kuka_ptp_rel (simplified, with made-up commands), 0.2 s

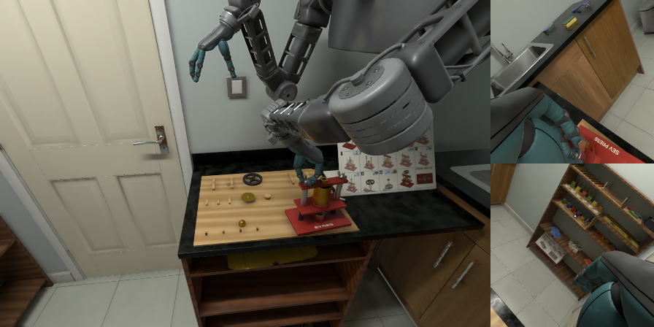R joints 10 11 -9 144 7 -115 16, 411 -206 1342, 0 0 -100, 100 0 0, 96, tips 15 -12 123, 21 106 124, 4 106 125, -13 107 122. L joints 55 11 -108 98 83 -92 -122, 201 24 1053, 0 0 -100, 81 -59 0, 7, tips 13 -36 124, 25 -58 125, 5 -57 124, -10 -43 56. Torso joints 685. Base. Camera 576 505 1465, -29 -81 -51, -94 35 -2

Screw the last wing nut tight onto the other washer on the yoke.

R: PTP_REL {A1 0.09, A2 -0.01, A3 0.01, A4 -0.03, A5 0.01, A6 -0.05, A7 -0.01}
L: PTP_REL {A1 2.99, A2 -6.24, A3 -6.30, A4 1.20, A5 -5.37, A6 -5.48, A7 -14.20}
L: GRIP(0.0)
